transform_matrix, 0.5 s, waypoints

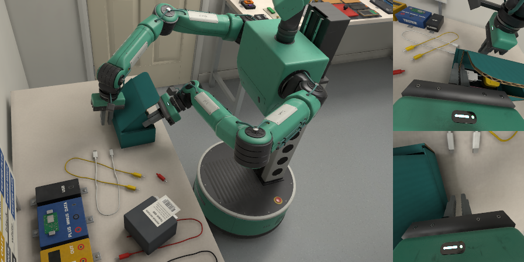R 760 4 52, 14 0 -99, 99 4 14, 14. L 631 93 99, 88 3 -48, 5 -100 4, 2. Base. Camera 880 972 979, -33 -63 -70, -93 36 12
right matrix: -0.041 0.989 0.142 0.760 0.999 0.041 0.003 0.004 -0.003 0.142 -0.990 0.052; gripper: 0.014
left matrix: 0.480 0.053 0.876 0.631 0.061 -0.998 0.027 0.093 0.875 0.040 -0.482 0.099; gripper: 0.002
base: 0.000 0.000 0.000

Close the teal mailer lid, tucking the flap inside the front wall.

right matrix: -0.042 0.989 0.144 0.757 0.999 0.042 0.003 0.003 -0.003 0.144 -0.990 0.046
left matrix: 0.489 0.054 0.871 0.631 0.057 -0.998 0.029 0.094 0.870 0.035 -0.491 0.097; gripper: 0.040
